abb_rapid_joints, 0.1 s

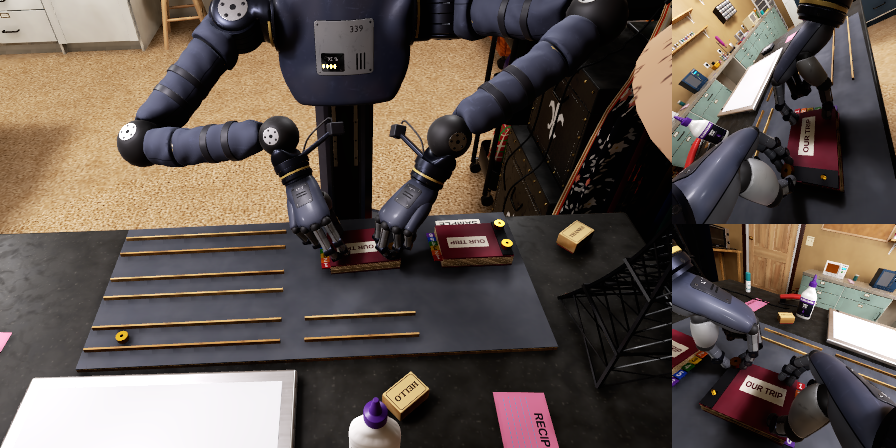R joints 53 39 -67 124 33 -71 83, 485 -27 813, 1 42 -91, 100 5 3, 47, tips 15 16 124, 24 78 125, 6 78 125, -10 40 66, -21 39 59. L joints 109 37 -126 112 76 -29 32, 505 74 814, 0 1 -100, -63 78 1, 11, tips 16 -35 123, 24 -62 125, 6 -60 124, -10 -40 64, -21 -39 57. Torso joints 570. Base. Camera 1180 -25 1491, -74 -1 -68, 2 100 -4
T_ROB_R: MoveAbsJ [53.4,39.1,-67.1,123.5,33.4,-70.7,83.2], vmax, fine, tool0;
T_ROB_R: g_MoveTo 47.3;
T_ROB_R: Set_thumb [15.1,15.8,124.4];
T_ROB_R: Set_index [23.9,78.1,125.4];
T_ROB_R: Set_middle [6.3,78.1,125.2];
T_ROB_R: Set_ring [-9.7,40.2,65.8];
T_ROB_R: Set_little [-21.4,38.9,59.4];
T_ROB_L: MoveAbsJ [109.4,37.1,-125.8,111.6,75.6,-29.1,32.1], vmax, fine, tool0;
T_ROB_L: g_MoveTo 11.3;
T_ROB_L: Set_thumb [16.0,-34.5,123.5];
T_ROB_L: Set_index [23.9,-61.6,125.3];
T_ROB_L: Set_middle [6.0,-59.9,124.4];
T_ROB_L: Set_ring [-9.5,-40.3,63.7];
T_ROB_L: Set_little [-21.0,-39.2,57.5];
Set_torso [570.2];
Set_base [0.0,0.0,0.0];

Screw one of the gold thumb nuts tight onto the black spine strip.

T_ROB_R: MoveAbsJ [52.9,38.9,-67.6,122.3,34.3,-70.4,82.9], vmax, fine, tool0;
T_ROB_R: g_MoveTo 49.0;
T_ROB_R: Set_thumb [14.9,16.8,124.4];
T_ROB_R: Set_index [23.8,77.9,125.0];
T_ROB_R: Set_middle [4.3,82.0,127.7];
T_ROB_R: Set_ring [-9.8,40.3,66.0];
T_ROB_R: Set_little [-20.7,38.8,59.4];
T_ROB_L: MoveAbsJ [105.9,38.6,-121.9,106.8,97.1,-29.2,-1.2], vmax, fine, tool0;
T_ROB_L: g_MoveTo 0.0;
T_ROB_L: Set_thumb [17.0,-51.9,117.0];
T_ROB_L: Set_index [22.0,-50.5,121.3];
T_ROB_L: Set_middle [6.0,-51.4,120.4];
T_ROB_L: Set_ring [-9.5,-40.3,60.7];
T_ROB_L: Set_little [-20.3,-39.7,55.6];
